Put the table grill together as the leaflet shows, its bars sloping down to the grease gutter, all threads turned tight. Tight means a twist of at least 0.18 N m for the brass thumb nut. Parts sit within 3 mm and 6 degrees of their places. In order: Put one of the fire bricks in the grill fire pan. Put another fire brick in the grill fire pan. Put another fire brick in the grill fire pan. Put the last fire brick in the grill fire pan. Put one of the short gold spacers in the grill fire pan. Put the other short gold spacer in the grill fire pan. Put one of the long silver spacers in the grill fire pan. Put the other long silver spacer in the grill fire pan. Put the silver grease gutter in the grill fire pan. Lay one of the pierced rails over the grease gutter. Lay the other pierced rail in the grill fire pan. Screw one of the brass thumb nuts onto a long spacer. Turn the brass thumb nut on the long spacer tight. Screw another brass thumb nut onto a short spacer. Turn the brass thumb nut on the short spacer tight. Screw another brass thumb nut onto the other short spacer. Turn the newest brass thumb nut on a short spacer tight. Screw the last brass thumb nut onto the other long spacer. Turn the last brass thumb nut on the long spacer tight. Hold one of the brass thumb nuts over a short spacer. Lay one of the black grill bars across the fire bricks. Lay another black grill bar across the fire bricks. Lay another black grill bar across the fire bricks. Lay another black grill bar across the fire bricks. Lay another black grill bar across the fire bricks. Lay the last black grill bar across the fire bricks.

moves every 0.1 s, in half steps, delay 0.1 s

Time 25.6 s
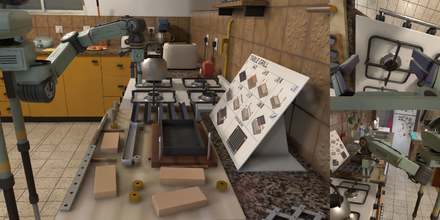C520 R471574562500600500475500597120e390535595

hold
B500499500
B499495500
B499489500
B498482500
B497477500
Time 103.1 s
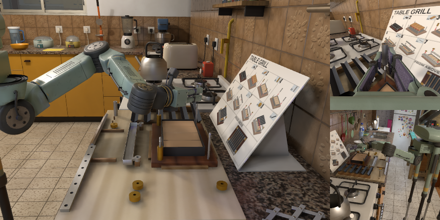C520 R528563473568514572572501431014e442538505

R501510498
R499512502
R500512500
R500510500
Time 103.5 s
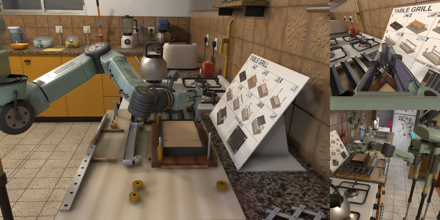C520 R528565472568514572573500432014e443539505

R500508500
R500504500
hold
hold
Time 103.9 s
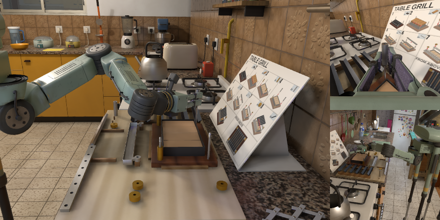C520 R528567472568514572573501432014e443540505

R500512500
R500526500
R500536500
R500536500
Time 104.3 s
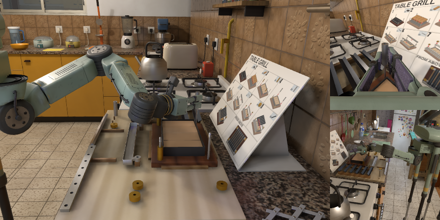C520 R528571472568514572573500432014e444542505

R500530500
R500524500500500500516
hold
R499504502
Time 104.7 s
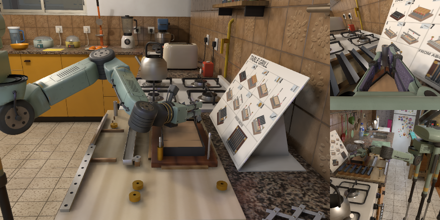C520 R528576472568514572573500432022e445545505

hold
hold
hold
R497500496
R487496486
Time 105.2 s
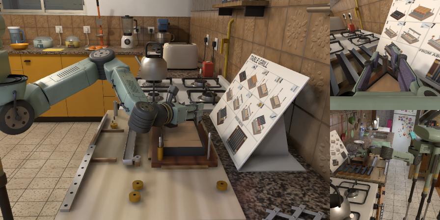C520 R527576472568514572573501432030e445545505

R476492474
R471476469
R475456471e498462483
R486430484e486448488
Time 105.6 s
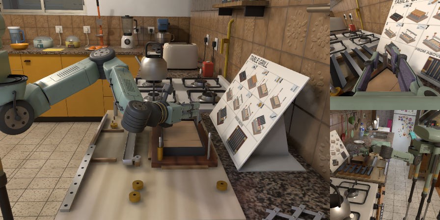C520 R522572467568514572573501431031e446542503

R495412493e479448493
R500422500e479462498
R502440501
R502468501
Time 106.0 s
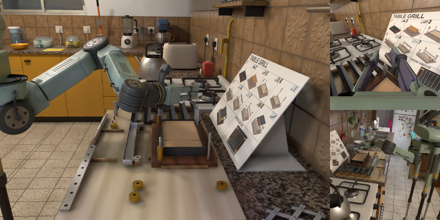C520 R522556466568514572573501432031e442533502

hold
hold
hold
R500500500499500502500
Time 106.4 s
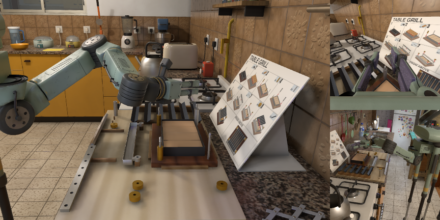C520 R522555466568514572573501432031e441532502

R502502505497496505500
R505504516493492512500
R510508528490486519500e502498496
R511512535483480527500e504494493
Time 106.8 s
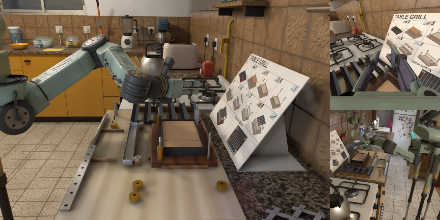C520 R523555469562522575576504436031e442533502

R508516536476478537500e506496492
R504516531468478544500e506496492
R499518527460480547500e505496491
R495514513452484547500e505496491
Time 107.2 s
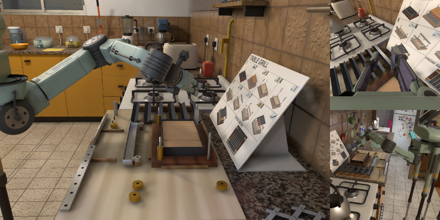C520 R524559476539553575583515446030e443532500

R491510500444490547500e506498492
R490502485438496544500e506496492
R487494473434502540500e504496493
R490484463437506530500e505496491
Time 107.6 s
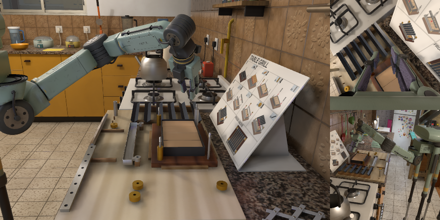C520 R522560474514588546580518442031e444531498

R492474460440508525500e505498491
R493470462447510519500e506498492
R493472469457508513500e505498496
R496476478467506507500e501498498
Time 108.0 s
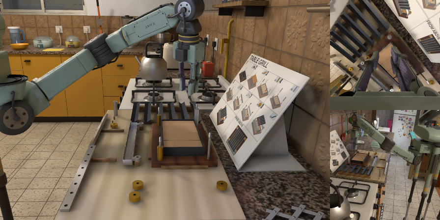C520 R520554466502600509574505433031e445530497

R499484486480504503500
hold
R499498497497502501500
hold
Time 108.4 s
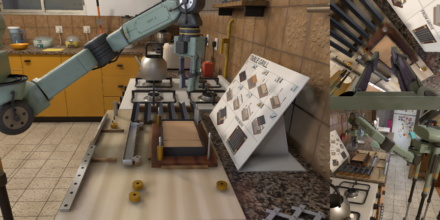C520 R520552464500600500572500431031e445530496

hold
R488490510500496500500
R472482519500494500500
R442488537500492500500
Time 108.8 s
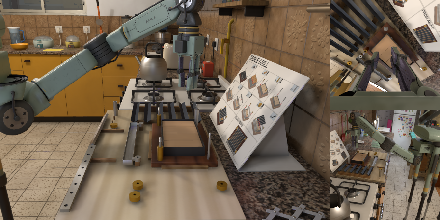C520 R518550466500600500574500432031e443530498

R418504552500488500500e425500569
R400518565500486500500e404508583
R394526568500484500500e398516582
R395532567499484502500e397524575
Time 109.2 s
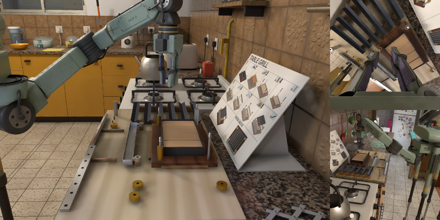C520 R499553478501600500579499439031e426531514

R393536570499484502500e392530567
R394536568499484502500e379510549
R394538568501484503500e369504537
R395538567501484503500e375514531
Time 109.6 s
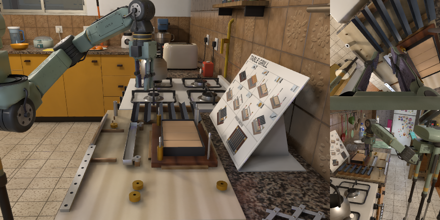C520 R478560492501600501586499448031e401535525

R395540567499484502500e372516521
R402542561499486502500e374510508
R412544555499488502500e391516501
R436542541499490502500e421526504
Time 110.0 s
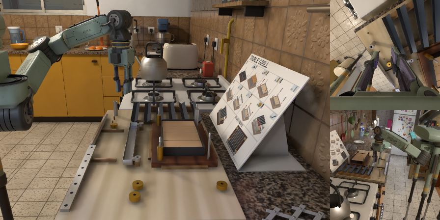C520 R458569504501600501590500457031e376538528

R462536525e455526504
R485522510
hold
R500500500
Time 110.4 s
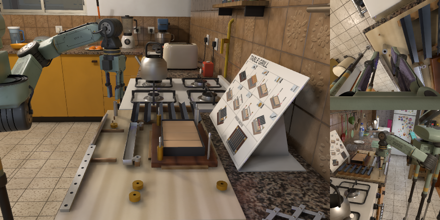C520 R453574508500600500591500460031e370542529

hold
R500504500
R501516503
R501532503499500502500e490496497
R501540503e484484492
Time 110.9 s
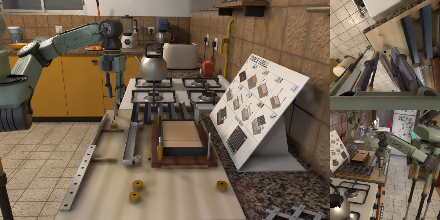C520 R453576508500600500591500460031e369542529

R500542500e485490494
R500540500e490508502
R500534500498498499478e494514503
R500522500e496512503
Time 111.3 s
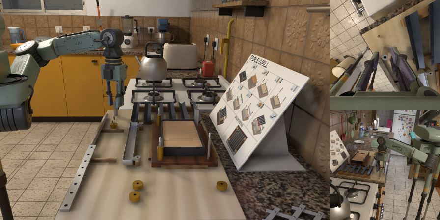C520 R453584508499600500591501460031e367542528

R500508500501500498500
hold
hold
hold
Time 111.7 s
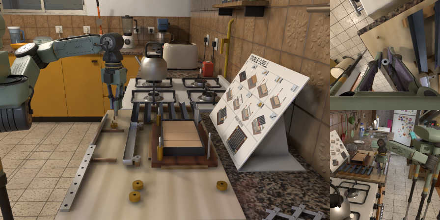C520 R453586508500600500592500460014e367543528

hold
R500498500500500500494
hold
hold
